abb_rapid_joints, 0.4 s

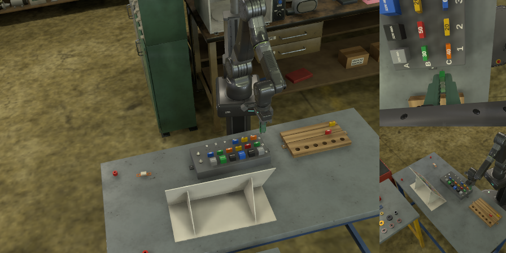R joints -19 30 96 0 53 95, 493 82 119, 0 1 -100, -97 -24 0, 8. Torso joints 501. Base. Camera 1976 -102 1406, -76 -8 -64, -2 100 -9
MoveAbsJ [-19.0,30.4,96.1,0.4,53.4,94.9], vmax, fine, tool0;
g_MoveTo 7.8;
Set_torso [501.0];
Set_base [0.0,0.0,0.0];

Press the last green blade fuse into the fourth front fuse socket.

MoveAbsJ [-5.6,31.3,94.6,0.0,54.0,81.8], vmax, fine, tool0;
g_MoveTo 0.0;
Set_base [-0.2,-0.1,0.0];
